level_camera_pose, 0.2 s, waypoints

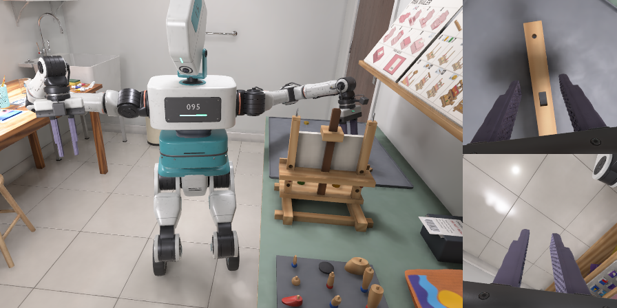R -498 453 917, 5 99 -13, 93 0 37, 30. L 514 553 1230, 17 96 -22, -79 0 -62, 55. Base. Camera 1379, 1 44 90, 100 -3 0
R375613479505599487593500537030 L628638558517596478421500438055 B500500500

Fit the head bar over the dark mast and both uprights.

L626634561507599492421500438060
